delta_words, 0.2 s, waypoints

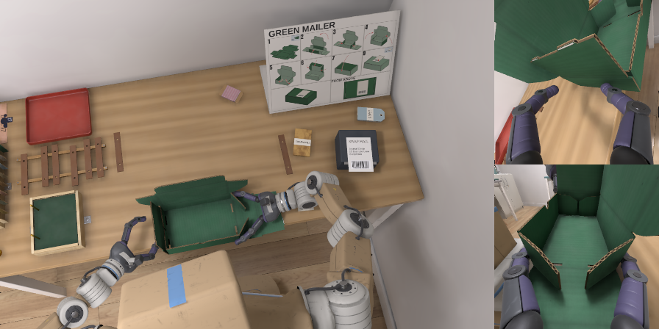R -40 1412 350, -93 31 -20, -21 0 98, 126, tips 0 -79 144, 0 75 146. L -284 1356 296, 46 44 77, 47 61 -63, 67, tips 0 47 146, 0 -37 146. Base. Camera 1438, 0 94 35, 100 0 0

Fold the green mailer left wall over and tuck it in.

R left 1 down 1 near 1 tipaway 0 close 4t500509503i500485505 L right 9 up 3 near 3 tipaway 6 cw 3 tipleft 6 open 11t500502500i500489500
